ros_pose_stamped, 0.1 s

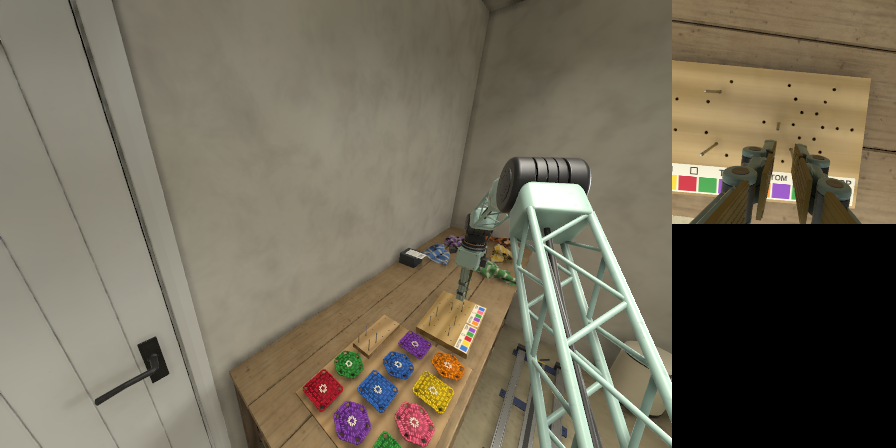R 923 -364 125, 1 0 -100, 70 -72 1, 20. Base. Camera 73 210 776, 94 0 -34, 0 -100 0
pose: {position: {x: 0.9230, y: -0.3638, z: 0.1252}, orientation: {x: 0.927, y: 0.376, z: 0.003, w: 0.002}}
gripper: {position: 0.0200}
base: {forward: 0.0000, left: 0.0000, turn_left: 0.000}

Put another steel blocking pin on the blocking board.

pose: {position: {x: 0.9057, y: -0.3201, z: 0.1402}, orientation: {x: 0.927, y: 0.376, z: 0.000, w: 0.000}}
base: {forward: -0.0001, left: 0.0000, turn_left: 0.000}
